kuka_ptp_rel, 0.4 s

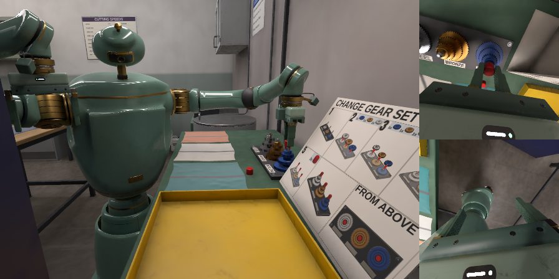R joints 127 60 -67 132 -109 145 -156, 331 -245 220, 0 0 -100, 0 -100 0, 110. L joints 104 57 -72 81 139 -138 133, 569 403 112, 0 1 -100, 84 -55 -1, 23. Torso joints 201. Base. Camera 1017 -241 322, -79 56 -26, 58 81 -1

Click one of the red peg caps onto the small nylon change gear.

L: PTP_REL {A1 -1.04, A2 0.21, A3 0.35, A4 0.60, A5 -1.10, A6 1.08, A7 -0.51}
L: GRIP(13.9)
